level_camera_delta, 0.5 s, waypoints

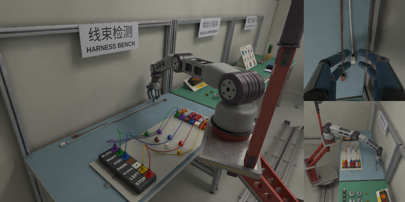R 35 682 1450, -5 99 9, -74 -10 66, 18, tips 19 -17 147, 18 17 147, -18 17 147, -18 -17 147. Base. Camera 1527, 1 44 90, 100 -3 0

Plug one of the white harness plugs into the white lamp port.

R499526498500500500501t500500500i500500500m500500501r500500500 B500500500
